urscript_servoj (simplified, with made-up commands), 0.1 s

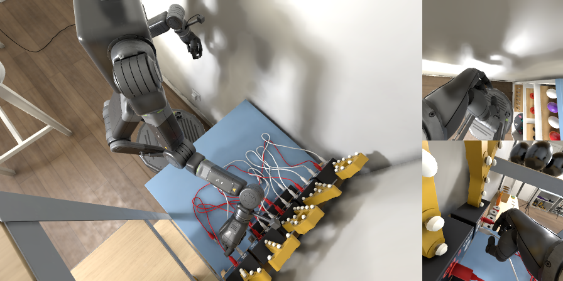R joints 6 21 49 85 -47 -91 100, 154 -731 102, -4 -46 -89, -86 -43 26, 6, tips 17 32 106, 18 62 108, 7 43 74, -10 40 66, -21 39 60. L joints -16 12 -18 141 5 -100 89, 260 114 110, 3 -64 -77, -54 -66 52, 8, tips 18 -31 106, 18 -63 108, 7 -44 74, -10 -41 66, -21 -39 60. Torso joints 362. Base. Camera 77 -608 940, 13 33 -94, 96 -30 3
right: servoj([0.1107, 0.3693, 0.8595, 1.4763, -0.8138, -1.5959, 1.7465])
right: rq_move(239)
right: set_thumb([0.017, 0.032, 0.106])
right: set_index([0.018, 0.062, 0.108])
right: set_middle([0.007, 0.043, 0.074])
right: set_ring([-0.010, 0.040, 0.066])
right: set_little([-0.021, 0.039, 0.060])
left: servoj([-0.2733, 0.2106, -0.3121, 2.4528, 0.0861, -1.7459, 1.5470])
left: rq_move(235)
left: set_thumb([0.018, -0.031, 0.106])
left: set_index([0.018, -0.063, 0.108])
left: set_middle([0.007, -0.044, 0.074])
left: set_ring([-0.010, -0.041, 0.066])
left: set_little([-0.021, -0.039, 0.060])
set_torso([0.362])
set_base([0.000, 0.000, 0.0000])

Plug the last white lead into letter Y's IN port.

right: servoj([0.1082, 0.3651, 0.8606, 1.4827, -0.8142, -1.5985, 1.7452])
right: set_thumb([0.017, 0.031, 0.106])
right: set_index([0.018, 0.063, 0.108])
right: set_middle([0.006, 0.043, 0.074])
left: rq_move(234)
left: set_index([0.018, -0.064, 0.108])
left: set_middle([0.007, -0.043, 0.074])
left: set_ring([-0.010, -0.040, 0.065])
